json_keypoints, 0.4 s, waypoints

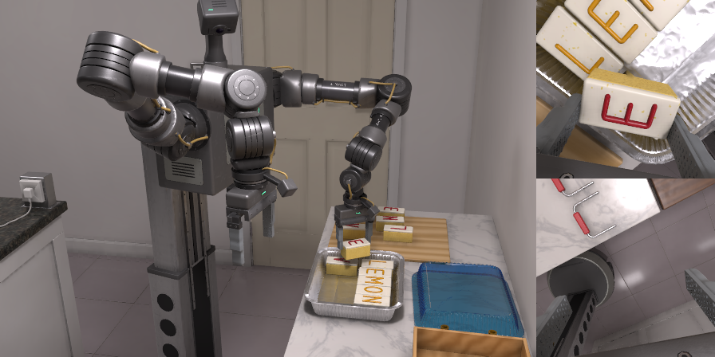R 412 -481 419, 0 0 -100, 0 -100 0, 110. L 385 176 111, 0 0 -100, -72 -70 0, 79. Base. Camera 910 -1368 932, -43 83 -35, 89 45 -3
{"right": {"points": [412.4, -480.9, 539.4, 412.4, -415.8, 419.5, 412.4, -545.8, 419.4]}, "left": {"points": [385.6, 175.8, 231.4, 349.7, 141.5, 111.4, 421.1, 210.6, 111.4]}, "base": [0.0, 0.0, 0.000]}

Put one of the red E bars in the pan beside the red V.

{"right": {"points": [412.2, -480.5, 539.5, 412.2, -415.4, 419.5, 412.2, -545.4, 419.5]}, "left": {"points": [360.3, 137.3, 230.1, 312.8, 125.2, 110.0, 408.1, 150.3, 110.2]}}
